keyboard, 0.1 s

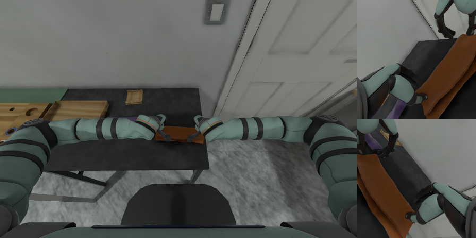R 88 540 311, -1 100 5, -14 -5 99, 26, tips 13 20 105, 18 59 105, 3 58 105. L -76 541 318, 1 100 5, -21 5 -98, 26, tips 13 -20 105, 18 -58 105, 3 -59 105. Base. Head 0 50. Camera 1386, 0 83 56, 100 0 0

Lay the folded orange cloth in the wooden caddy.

R> f3 z2 thumb 0 -2 0 index 0 2 0 middle 0 2 0 L> f2 w1 z2 thumb 0 2 0 index 0 -2 0 middle 0 -2 0
